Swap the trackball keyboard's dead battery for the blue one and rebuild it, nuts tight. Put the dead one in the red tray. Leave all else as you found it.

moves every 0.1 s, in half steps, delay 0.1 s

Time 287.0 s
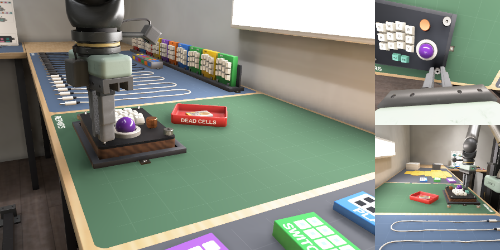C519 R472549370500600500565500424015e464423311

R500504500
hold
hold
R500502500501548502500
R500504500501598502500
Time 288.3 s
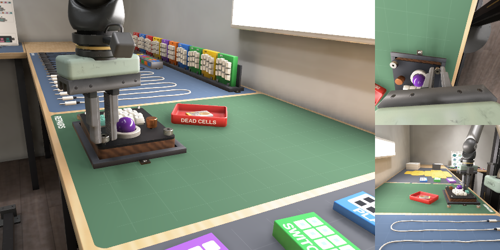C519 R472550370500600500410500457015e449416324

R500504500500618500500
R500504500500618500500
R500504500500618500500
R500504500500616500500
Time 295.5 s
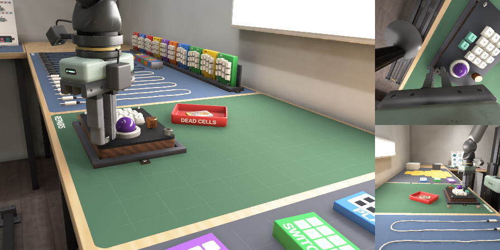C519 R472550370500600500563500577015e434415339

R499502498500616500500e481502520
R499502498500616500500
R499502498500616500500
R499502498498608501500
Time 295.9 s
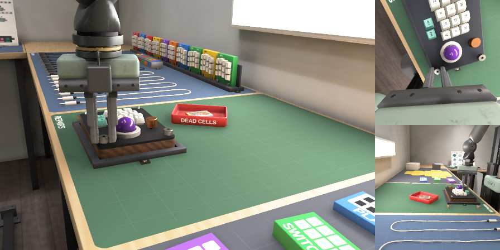C519 R472550370500600501600500499015e429416344

R499502498498566501500
R499502498500522500500
hold
hold
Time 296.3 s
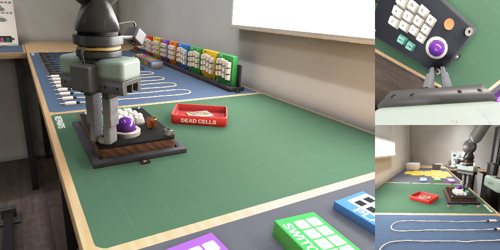C519 R472550370500600501591500458015e427416346

R500500500500500500500
hold
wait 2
R499500498498448501510
R499500498498398501509
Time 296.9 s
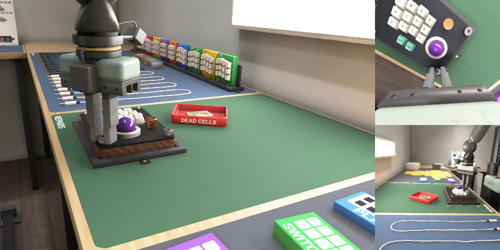C519 R472550370500600500596500473021e428416345

R499500498500384500500
R500500500502384499500
R500500500500384500500
R500500500500384500500
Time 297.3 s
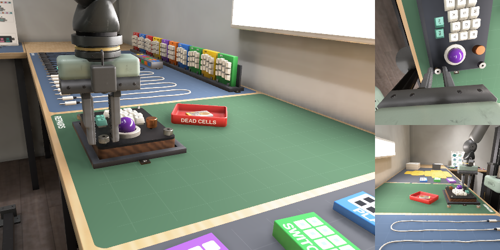C519 R472550370500600500581500559024e432415340

R501500502500384500500e528498475
R500500500500384500500
R500500500500384500500
R500500500498384501500
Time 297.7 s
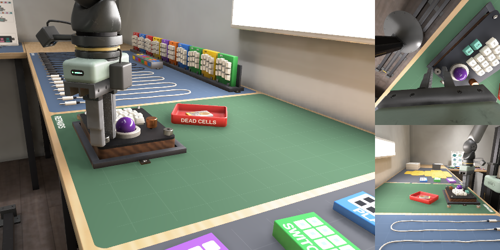C519 R472550370501600500504500600024e437415335

R500500500498384501500
R500500500500384500500
R500500500500384500500
R500500500500386500500e528504475
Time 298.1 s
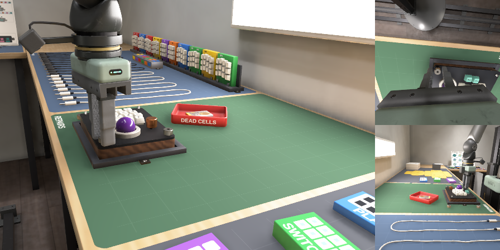C519 R472550370500600500424500565024e442415331

R500500500500384500500
R500500500500384500500
R500500500498384501500
R500500500498386501500
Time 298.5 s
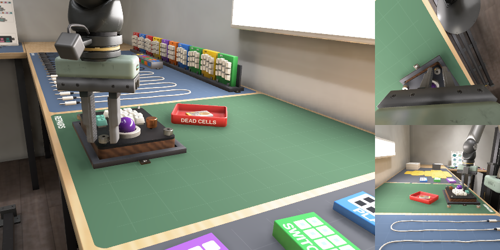C519 R472550370500600500402500481024e448416326

R500500500500386500500
R500500500500384500500
R500500500500384500500e532510471
R501500502500384500500
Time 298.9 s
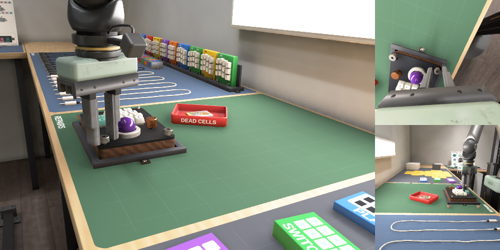C519 R472550370500600500453500412024e454418321

R502500499500384500500
R500500500500384500500
R500500500500384500500
R500500500500394500500e537520468
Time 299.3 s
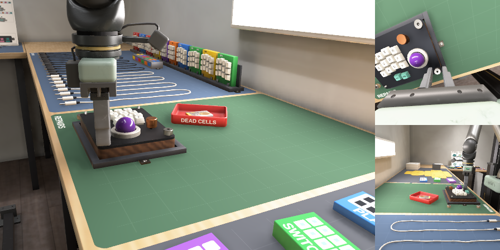C519 R472550370500600500541500409024e460421315

R500500500500436500500
R500502500500478500500
hold
R500500500
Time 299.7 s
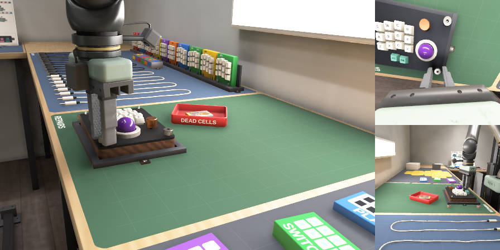C519 R472550370500600500565500424024e464422312

R500500500500510500476
R500500500500550500500
R500500500501594502500
R500500500500614500500
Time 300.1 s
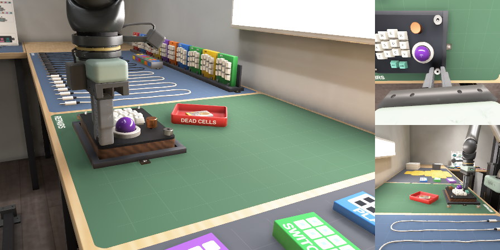C519 R472550370500600500532500405015e460420315

R500500500500616500500
R500500500500616500500
R500500500500616500500
R500500500500616500500
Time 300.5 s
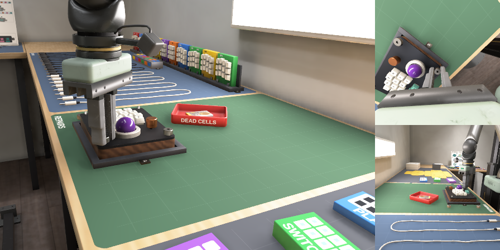C519 R472550370500600500446500416015e453417322

R500500500500614500500e475494521
R500500500500616500500
R500500500500616500500
R500500500500616500500
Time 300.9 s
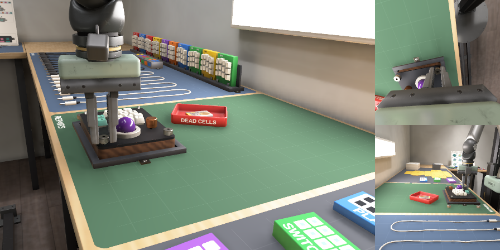C519 R472550370500600500401500490015e447416327

R500500500500616500500
R500500500500616500500
R500500500500616500500e482498517
R500500500500614500500
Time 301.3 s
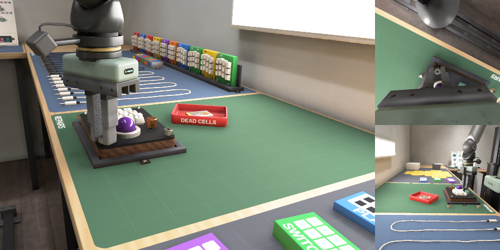C519 R472550370500600500430500572015e442415331

R500500500500616500500
R499500498500616500500
R499500498500614500500
R499500498500616500500
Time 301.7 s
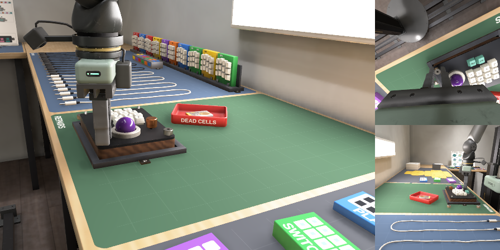C519 R472550370500600500512500599015e437415336

R499500498500616500500e483500519
R499500498500616500500
R499500498500616500500
R499500498500614500500
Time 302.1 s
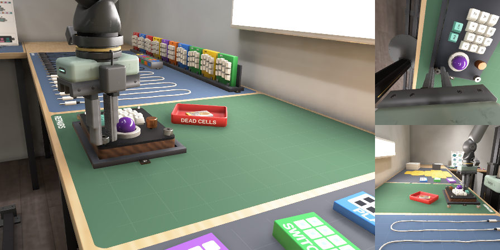C519 R472550370500600500586500552015e432415341

R499500498500614500500
R499500498500616500500e479506521
R499500498498608501500
R499500498498566501500
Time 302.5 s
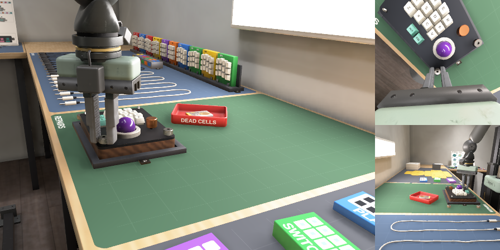C519 R472550370500600500595500468015e427416346

R499500498500522500500
hold
hold
R499500498498448501510
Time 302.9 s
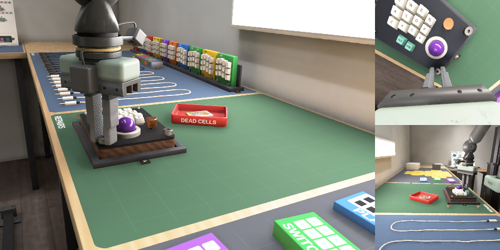C519 R472550370500600501591500458015e427417346

R499500498498398501509
R500500500500382500500
R498500501500382500500e527494471
R500500500500384500500
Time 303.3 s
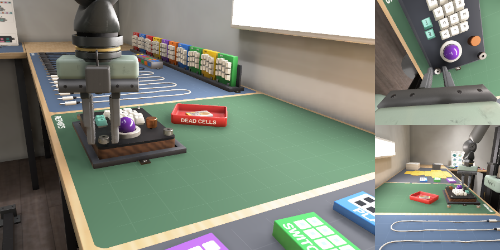C519 R472550370500600500592500540024e432415341

R502500499500384500500
R501500502500384500500
R499500503501384502500
R500500500501384502500
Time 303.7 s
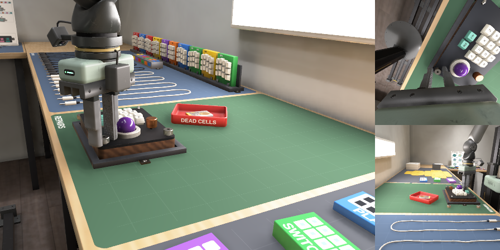C519 R472550370500600500526500596024e437415337

R500500500500384500500
R500500500500384500500
R500500500500384500500
R500500500500384500500e525502475
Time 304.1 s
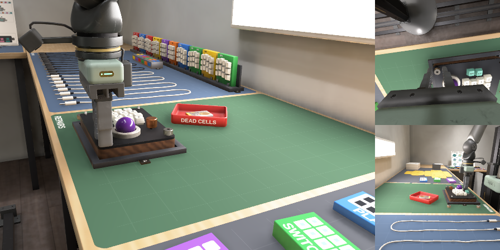C519 R472550370500600500441500581024e441415333

R500500500500384500500
R502500499500386500500
R500500500500386500500
R500500500500384500500
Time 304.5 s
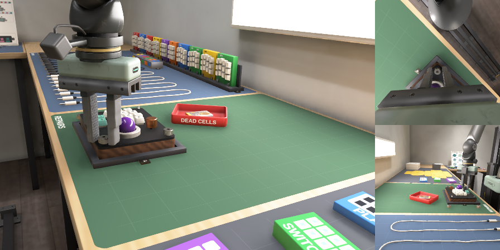C519 R472550370500600500400500504024e446416327

R500500500500384500500
R500500500500384500500e529506475
R500500500500384500500
R500500500500384500500
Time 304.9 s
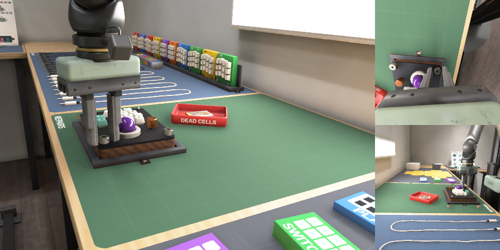C519 R472550370500600500435500424024e452417322

R498500501500384500500
R500500500500386500500e532514471
R500500500500386500500
R503500501500384500500
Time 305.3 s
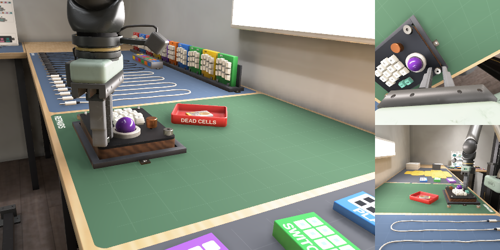C519 R472550370500600500519500402024e459420316

R501500502500392500500
R500500500502434499500
hold
R500500500500498500500
